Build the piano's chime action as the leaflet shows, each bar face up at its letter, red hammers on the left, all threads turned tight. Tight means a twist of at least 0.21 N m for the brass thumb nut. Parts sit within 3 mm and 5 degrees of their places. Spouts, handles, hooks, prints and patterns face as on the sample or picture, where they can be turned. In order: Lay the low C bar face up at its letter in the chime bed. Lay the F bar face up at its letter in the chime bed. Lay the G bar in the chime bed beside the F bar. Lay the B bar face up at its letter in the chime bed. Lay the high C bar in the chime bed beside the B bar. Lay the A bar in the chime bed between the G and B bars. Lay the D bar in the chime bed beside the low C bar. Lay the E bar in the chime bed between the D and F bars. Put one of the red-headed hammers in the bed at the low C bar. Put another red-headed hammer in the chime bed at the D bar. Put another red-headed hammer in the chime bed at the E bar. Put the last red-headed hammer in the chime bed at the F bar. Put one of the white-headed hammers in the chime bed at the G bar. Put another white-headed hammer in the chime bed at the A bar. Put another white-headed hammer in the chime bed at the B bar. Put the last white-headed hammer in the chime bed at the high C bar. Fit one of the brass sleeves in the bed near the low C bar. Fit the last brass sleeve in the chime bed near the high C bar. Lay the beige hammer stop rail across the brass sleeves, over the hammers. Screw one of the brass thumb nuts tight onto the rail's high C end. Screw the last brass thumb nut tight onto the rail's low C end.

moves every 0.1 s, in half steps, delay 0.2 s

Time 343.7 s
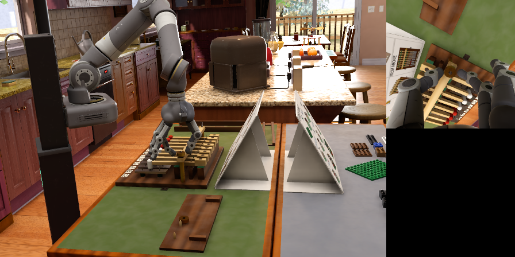C516 R484621613500600500405500470032t500471676i530601673m500527678r470601673e462498693

R500500500500396500500i500509493r500505495
R500500500500396500500i500507495r500505496
R500498500500396500500i500504497r500505496
R500498500500396500500
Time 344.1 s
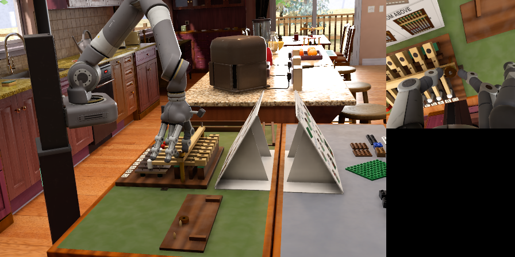C516 R484621613500600500466500406033t500471676i530622659m500527678r470618663e452488682

R499500502500394500500r500505496e474484469
R499500502500394500500
R500500500500396500500
R498500499500396500500r500502498
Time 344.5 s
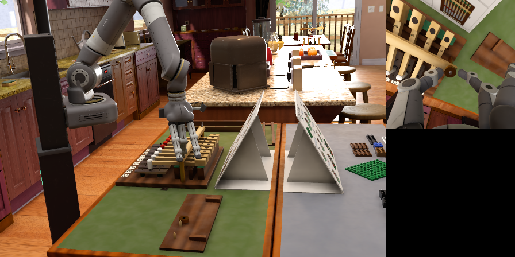C516 R484620613500600500536500407033t500471676i530625657m500527678r470623659e447484676

R500500500500396500500
R500500500502396501500
R500498500502396501500
R500500500500396500500r500503497
